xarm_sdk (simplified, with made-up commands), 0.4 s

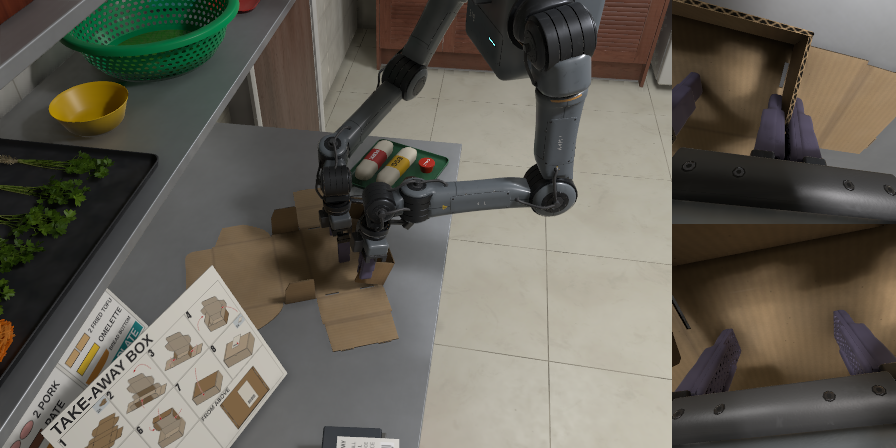R 441 62 15, 0 0 -100, -7 100 0, 94. L 403 217 64, 18 2 -98, -10 100 0, 8. Base. Camera 576 1242 1155, -8 -74 -67, -99 15 -5
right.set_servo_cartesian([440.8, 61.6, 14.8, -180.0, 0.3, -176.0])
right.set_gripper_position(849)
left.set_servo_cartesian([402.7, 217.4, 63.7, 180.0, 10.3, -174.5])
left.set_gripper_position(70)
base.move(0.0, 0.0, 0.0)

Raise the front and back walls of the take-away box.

right.set_servo_cartesian([432.8, 57.0, 0.0, -180.0, 0.1, -174.7])
right.set_gripper_position(850)
left.set_servo_cartesian([400.8, 212.1, 33.9, 180.1, 9.9, -173.2])
left.set_gripper_position(0)
base.move(-0.1, 0.1, 0.0)
